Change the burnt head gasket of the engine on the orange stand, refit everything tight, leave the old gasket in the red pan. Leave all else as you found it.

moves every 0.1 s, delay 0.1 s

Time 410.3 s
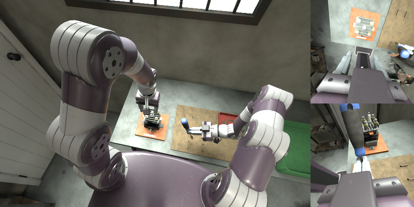C558 R548697327417553519522500598006e595595314 L489653337501600500598499479060e472541297

R515513490494500474500 L446509498500500501500
R516513489494500474500 L446510497
R516512489494500474500 L446510497
R517511489494500474500 L446509497
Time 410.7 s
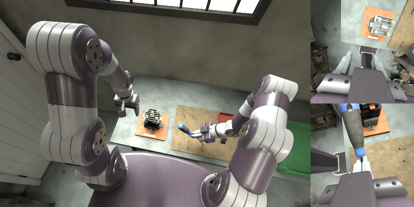C558 R556703323443581513522500597006e588586315 L467658336502600500598498479060e462541300

R518511489494500474500 L446509497
R517511489494500474500 L449509498
R516513490494500476500 L460507498
R516515491495500478500 L472505498
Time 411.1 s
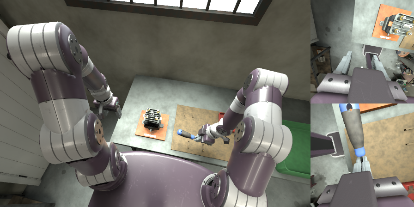C558 R563709319477597506522500597006e576583315 L445661336502600500598498479060e452544302

R513521492496500482500 L483502498
R507532493497500488500 L493500498
R503533496498500493500
R502525498
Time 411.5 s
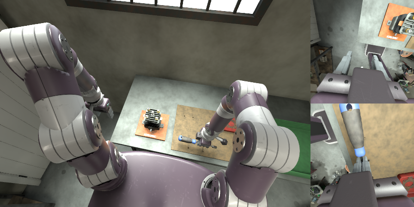C558 R568721316499600499522501597006e567595308 L440662336501600500598499479060e450544303

R501516500 L500500500
R500512500
R500508499
hold
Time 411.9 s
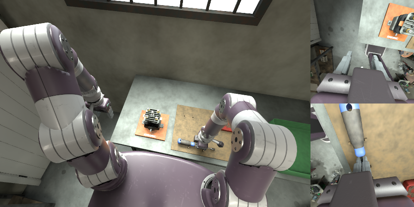C558 R568728316501600499522501597006e566601306 L439663336500600500598500479060e450545303

R500500499
hold
hold
hold
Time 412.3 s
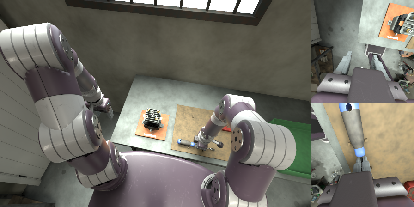C558 R568728316500600500522500597006e566601307 L439663336500600500598500479060e450545303

R500499499
hold
hold
hold
R500499499500500500530
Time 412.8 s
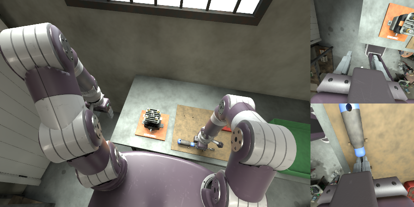C558 R568728315501600500522500597007e566601306 L439663336500600500598500479060e450545303

hold
hold
hold
hold
R500491499
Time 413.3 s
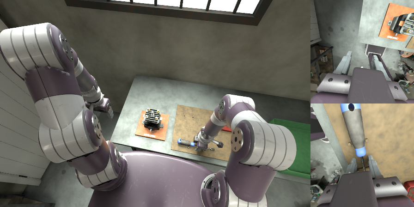C558 R568728315501600499522500597036e566601306 L439663336500600500598500479060e450545303

R500480499501500500500
R500465500
R500453499 L500499498
R499447502
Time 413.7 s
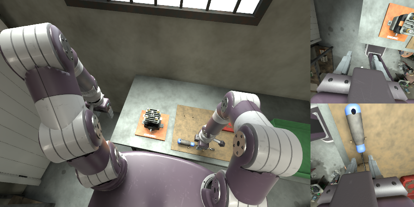C558 R568717316501600501522499597036e566587305 L439663336500600500598500479060e450545303

R498448505
R497461506
R496476506
R496485506
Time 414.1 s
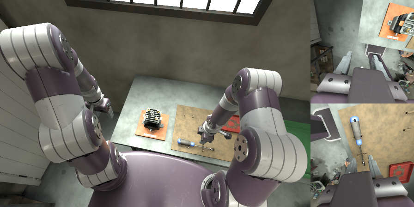C558 R567697319501600501522499597036e565570308 L439663336500600500598500479060e450545303

R497486507
R497486507
R497486507
R496482509
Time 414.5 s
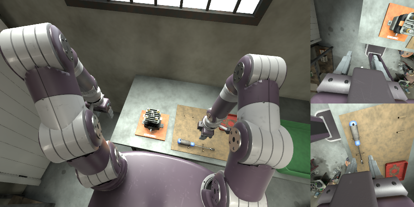C558 R566691322501600500522499597036e564563311 L439663336500600500598500479060e450545303

R492471517
R489464522
R489468519500500502500
R494478513
